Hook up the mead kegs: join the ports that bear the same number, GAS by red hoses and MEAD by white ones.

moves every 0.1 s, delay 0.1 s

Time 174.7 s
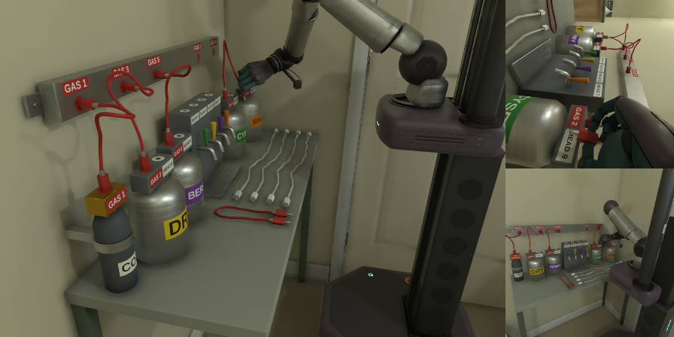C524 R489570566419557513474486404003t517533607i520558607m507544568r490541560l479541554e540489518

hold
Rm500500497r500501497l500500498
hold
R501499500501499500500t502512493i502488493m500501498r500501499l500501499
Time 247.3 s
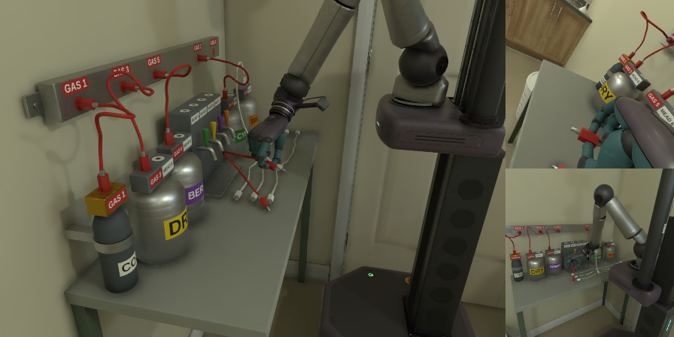C524 R509593465489597481438478424004t518533606i518558607m506545563r490543556l478542551e561474469

R508454562501504521500t502521487i504480488
R507455563503505520500t502522486i504480487e518478529
R506458563507506518500e524479525
R505462564512509516500e530478521
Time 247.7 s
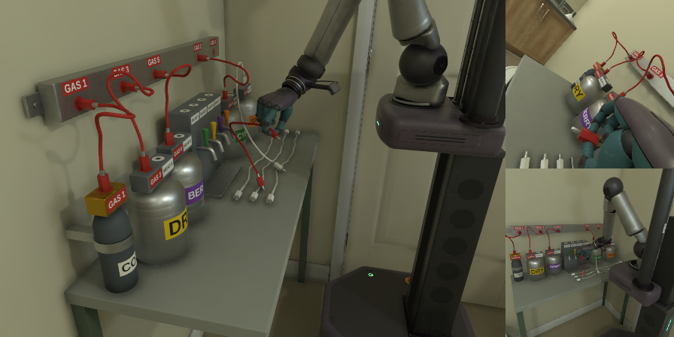C524 R510579485466592483442465427003t518533606i519558607m506545562r490543556l478542551e566465479

R504465564516511514500e537477518
R504466565519513513500e540478517
R503467566520513512500e542479516
R503467566520514511500e542482516
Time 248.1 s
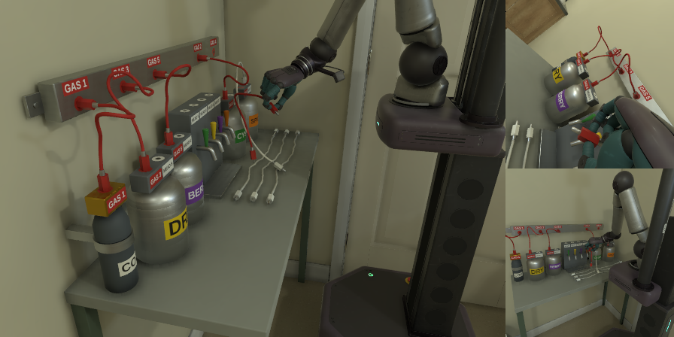C524 R511568505450587501440466428003t518534606i519558607m506545562r490543556l478542551e576459485

R503468566520514511500t503520487i504481488l500500499
R503468565520514511500
R503468565521514511500t502517490i503484491
R502469565521514511500t502516490
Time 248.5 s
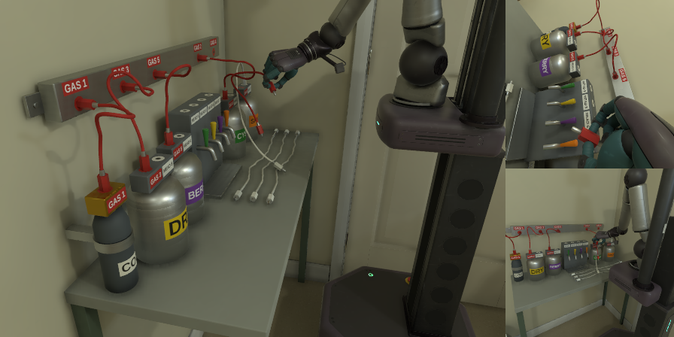C524 R512557526443578526433474430003t518534606i518558607m506545562r490543556l478542551e588454489

R498473566521515510500t502518488i504482490e502499501
R493479567520516509500t502520486i504480487e478507491
R484489567519516506500t503521486e449517483
R476497567518517504500e431527482
